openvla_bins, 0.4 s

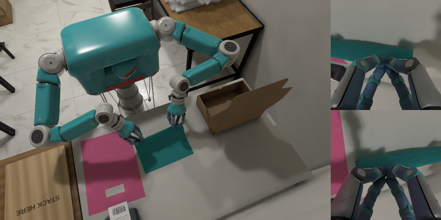R -119 137 917, 59 58 57, 75 -13 -64, 6, tips 0 -10 123, 9 0 122, 0 9 123, -10 0 123. L 47 73 945, -6 87 49, 45 -42 79, 5, tips 0 8 123, 9 0 123, 0 -10 123, -9 0 122. Base. Camera 944, -3 -48 -88

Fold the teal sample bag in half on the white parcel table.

117 117 169 110 135 123 8 128 128 128 128 128 128 128 128 128 128 128 128 116 116 167 110 134 125 0 128 128 128 127 128 128 128 129 127 129 128 128 128 128 128
